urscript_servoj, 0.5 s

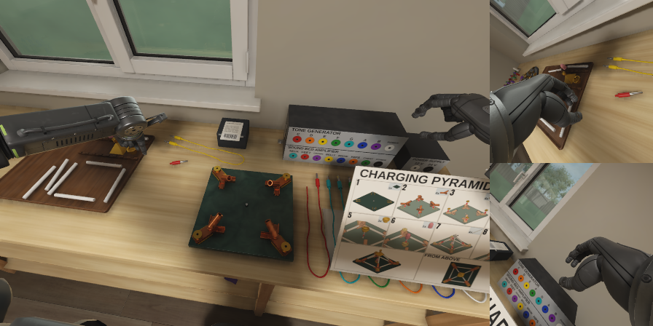R joints 86 92 -81 126 64 -19 30, 511 -289 371, 58 27 -76, 69 32 64, 28, tips 13 19 105, 20 59 105, 5 60 105, -8 34 55, -18 33 50. L joints 94 62 -109 97 52 -75 98, 557 395 166, 0 -2 -100, -62 -79 1, 20, tips 12 -23 104, 20 -55 105, 5 -56 105, -8 -34 55, -18 -33 50. Torso joints 741. Base. Head 8 48. Camera 131 11 630, 66 9 -74, 14 -99 0
servoj([1.4968, 1.6094, -1.4141, 2.2043, 1.1129, -0.3302, 0.5242]) # right
rq_move(166) # right
set_thumb([0.013, 0.019, 0.105]) # right
set_index([0.020, 0.059, 0.105]) # right
set_middle([0.005, 0.060, 0.105]) # right
set_ring([-0.008, 0.034, 0.055]) # right
set_little([-0.018, 0.033, 0.050]) # right
servoj([1.6456, 1.0755, -1.9111, 1.6975, 0.9153, -1.3139, 1.7046]) # left
rq_move(193) # left
set_thumb([0.012, -0.023, 0.104]) # left
set_index([0.020, -0.055, 0.105]) # left
set_middle([0.005, -0.056, 0.105]) # left
set_ring([-0.008, -0.034, 0.055]) # left
set_little([-0.018, -0.033, 0.050]) # left
set_torso([0.741])
set_base([0.000, 0.000, 0.0000])
set_head([0.1391, 0.8373])

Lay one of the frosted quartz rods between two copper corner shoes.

servoj([1.4979, 1.6090, -1.4128, 2.2038, 1.1172, -0.3321, 0.5210]) # right
servoj([1.5231, 1.0491, -1.9851, 1.3334, 1.0197, -1.3570, 2.0383]) # left
rq_move(191) # left
set_base([0.000, 0.000, 0.0004])
set_head([0.1417, 0.8373])
